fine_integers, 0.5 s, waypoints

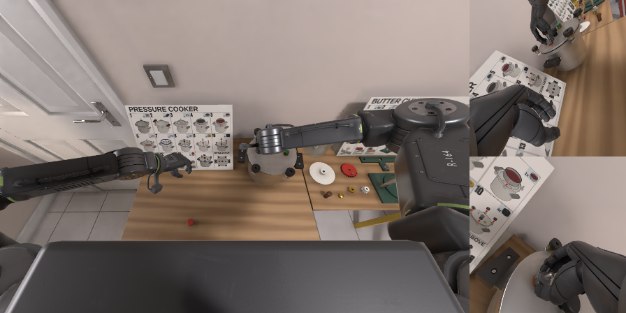R 480 -97 162, 0 0 -100, 100 -9 0, 18, tips 13 23 104, 20 55 105, 5 54 105, -9 35 47, -18 35 43. L 376 187 153, 0 -1 -100, -71 71 0, 16, tips 13 -25 105, 20 -54 106, 6 -54 106, -8 -33 56, -18 -33 50. Base. Head 0 58. Camera 122 1 677, 53 0 -85, 0 -100 0
48050,-9702,16209,23216,21161,-14,1849,1295,2311,10443,2001,5489,10506,454,5351,10485,-871,3537,4697,-1828,3500,4305,37607,18721,15325,12016,-28992,88,1590,1256,-2534,10470,2038,-5385,10582,560,-5383,10571,-829,-3336,5560,-1789,-3287,5001,0,0,0,-14,10121

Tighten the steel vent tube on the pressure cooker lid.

48045,-9759,16164,12400,28941,-122,2803,1247,1787,10366,1987,5975,10507,454,5932,10486,-887,3552,4659,-1796,3505,4322,37613,18685,15303,12015,-28988,93,1625,1260,-2529,10470,2039,-5379,10583,562,-5465,10547,-830,-3335,5569,-1768,-3289,5006,6,5,2,-12,10120
